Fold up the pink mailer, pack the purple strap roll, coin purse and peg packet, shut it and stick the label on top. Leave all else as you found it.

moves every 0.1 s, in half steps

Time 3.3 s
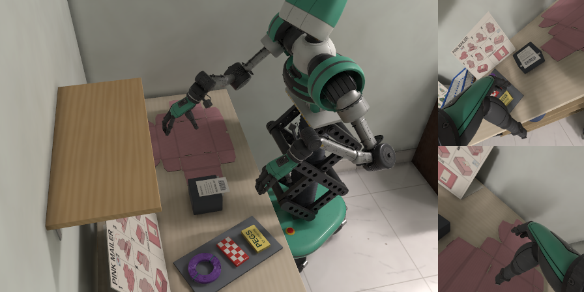C543 R461781576500600500404501472096t515488623i521606624m504606625r487607622l472604602e517770653 L544786510500600500596500527096t515512623i521394624m504394625r487393622l472396602e640778534

hold
B499502500
B495506499
B489512497
B483518496
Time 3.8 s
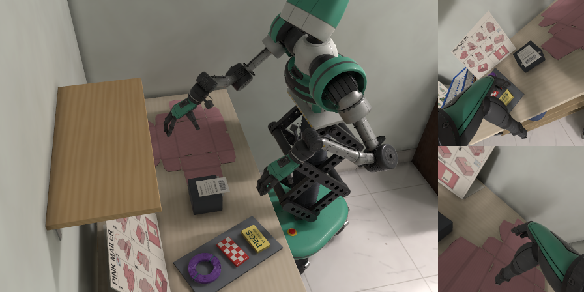C543 R463782575501600500404501472096t515488623i521606624m504606625r487607622l472604602e519770651 L547786509500600499596500527096t515512623i521394624m504394625r487393622l472396602e642778532

B478523495
B474528494
B470532493
B468535493
L502500499 B466537492
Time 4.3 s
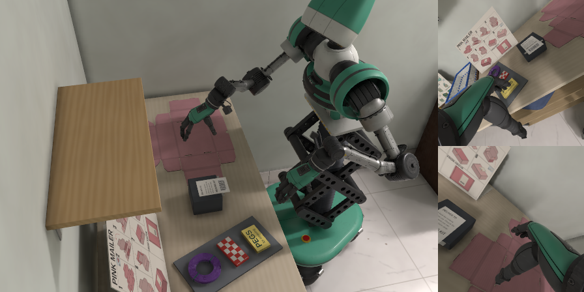C543 R481781566501600500403501474096t515488623i521606624m504606625r487607622l472604602e537770643 L563786499500600499597500525096t515512623i521394624m504394625r487393622l472396602e657778521

B465538492
B464539492
B466537492
B468535492
B471531493
